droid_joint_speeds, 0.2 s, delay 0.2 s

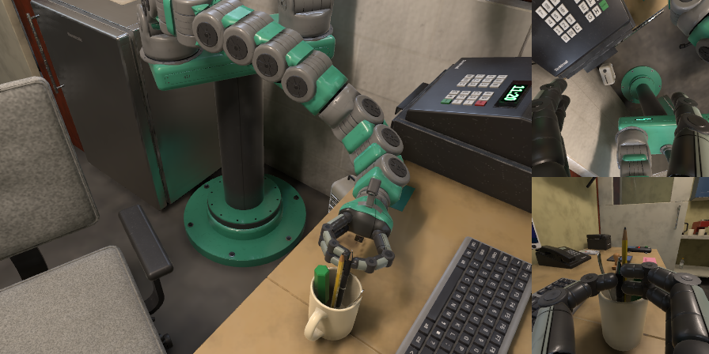R joints -1 31 -18 7 -99 29 -152, 935 -121 886, 70 -71 8, -72 -69 6, 3, tips 0 -12 129, 12 8 130, -12 9 130. L joints 0 2 3 21 -7 31 83, 482 254 1143, 0 0 -100, -11 -99 0, 126, tips 0 75 145, 12 -74 147, -12 -74 147. Camera 1269 -380 1428, -70 26 -67, 36 93 0

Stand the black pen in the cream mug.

[0.00, 0.00, 0.00, 0.00, 0.00, 0.00, 0.00, 1.00, 0.000, 0.000, 0.000, 0.000, 0.000, 0.000, 0.000, 0.000, 0.000, 0.00, 0.00, 0.00, 0.00, 0.00, 0.00, 0.00, 0.00, 0.000, 0.000, 0.000, 0.000, 0.000, 0.000, 0.000, 0.000, 0.000]
